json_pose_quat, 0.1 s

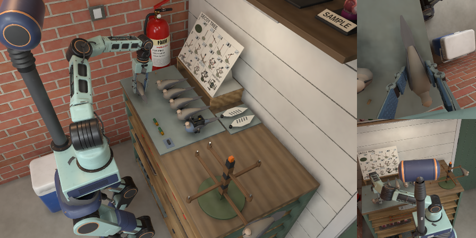R 376 424 62, -19 0 -98, -98 1 19, 47. Base. Camera 35 -785 1092, 30 63 -72, 90 -43 0
{"arm": {"position": [0.376, 0.424, 0.062], "rotation": [0.068, 0.699, -0.709, -0.067], "gripper": 0.047}, "base": [0.000, 0.000, 0.000]}

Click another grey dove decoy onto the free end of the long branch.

{"arm": {"position": [0.377, 0.421, 0.086], "rotation": [0.068, 0.705, -0.703, -0.066], "gripper": 0.038}}
